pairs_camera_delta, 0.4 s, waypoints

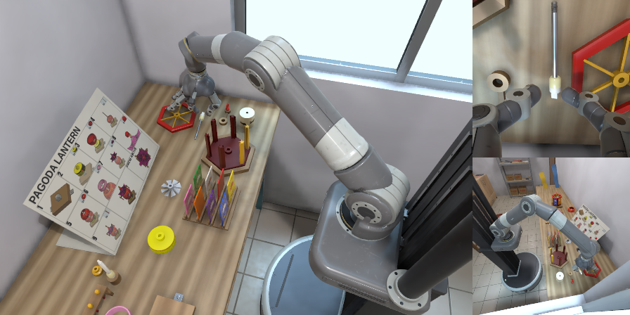R -128 -179 1293, 0 57 82, -97 -20 14, 25, tips 0 -25 176, 30 120 161, 0 23 178, -30 120 161. Base. Camera 970, -2 -61 -79

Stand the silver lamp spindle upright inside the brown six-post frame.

position x=+0 y=-3 z=+4 rotation rx=-1.7 ry=-0.9 rz=+0.7 grip=+1 thumb thumb_x=+0 thumb_y=+0 thumb_z=+0 index index_x=+0 index_y=+2 index_z=-2 middle middle_x=+0 middle_y=+0 middle_z=+0 ring ring_x=+0 ring_y=+2 ring_z=-2 | base forward=+0 left=+0 turn_left=+0.0
